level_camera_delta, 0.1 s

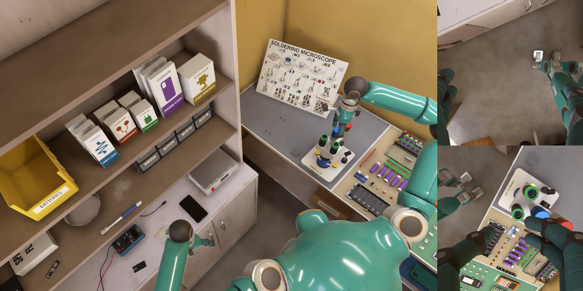R 367 1000 695, -1 100 1, 22 -1 97, 34, tips 0 -26 145, 12 25 146, -12 25 146. L -196 1147 291, 0 100 0, 94 0 33, 126, tips 0 75 145, 12 -74 147, -12 -74 147. Base. Camera 1350, -8 84 54, 100 9 0

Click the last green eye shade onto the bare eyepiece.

R511520464500500500500t500500500i500500500m500500500 L500500500 B500500500
